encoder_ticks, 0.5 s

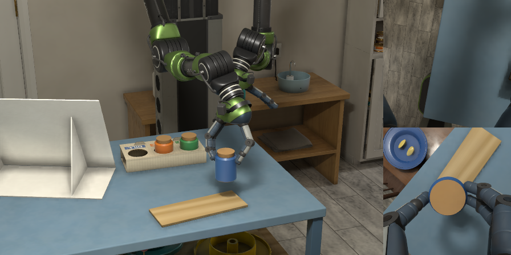R joints -4 38 67 12 -60 127, 801 -192 131, 31 -29 -90, -69 -72 0, 48, tips 0 -32 145, 12 32 146, -12 33 147. L joints -30 -1 120 19 -83 122, 467 2 94, 33 10 -94, 11 -99 -7, 126, tips 0 102 127, 12 -103 129, -12 -102 129. Torso joints 671. Base. Camera 2184 -733 807, -88 29 -37, 31 95 -1
2001,2481,2813,2190,1361,3495,48,0,-32,145,12,32,146,-12,33,147,1710,2031,3417,2263,1105,3433,126,0,102,127,12,-103,129,-12,-102,129,671,0,0,2048

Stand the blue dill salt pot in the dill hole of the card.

2062,2325,3139,2219,1180,3480,33,0,-12,139,12,17,143,-12,17,143,1710,2031,3417,2263,1105,3433,126,0,103,127,12,-103,129,-12,-102,129,671,0,0,2048
